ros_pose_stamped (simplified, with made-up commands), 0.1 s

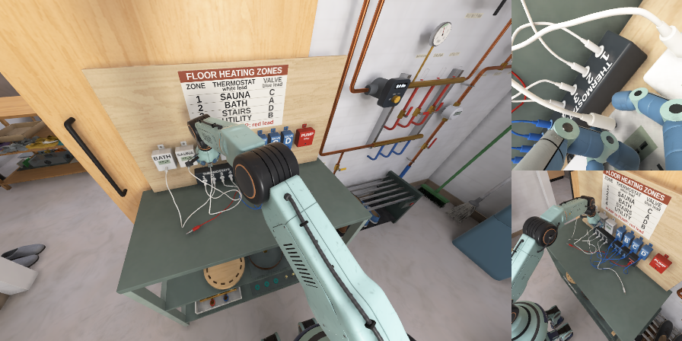R 703 218 177, 37 3 -93, 93 7 37, 38, tips 0 28 102, 24 12 142, -23 11 141. Base. Camera 51 187 684, 72 -21 -66, -28 -96 0
pose: {position: {x: 0.7033, y: 0.2181, z: 0.1768}, orientation: {x: 0.666, y: 0.722, z: 0.139, w: 0.128}}
gripper: {position: 0.0381}
thumb: {thumb_x: 0.0000, thumb_y: 0.0283, thumb_z: 0.1022}
index: {index_x: 0.0243, index_y: 0.0119, index_z: 0.1422}
middle: {middle_x: -0.0234, middle_y: 0.0108, middle_z: 0.1414}
base: {forward: 0.0000, left: 0.0000, turn_left: 0.000}

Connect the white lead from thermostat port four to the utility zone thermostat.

pose: {position: {x: 0.6995, y: 0.2160, z: 0.1798}, orientation: {x: 0.672, y: 0.716, z: 0.138, w: 0.129}}
gripper: {position: 0.0487}
thumb: {thumb_x: 0.0000, thumb_y: 0.0282, thumb_z: 0.1023}
index: {index_x: 0.0245, index_y: 0.0123, index_z: 0.1419}
middle: {middle_x: -0.0310, middle_y: 0.0285, middle_z: 0.1439}
base: {forward: -0.0001, left: 0.0000, turn_left: 0.000}
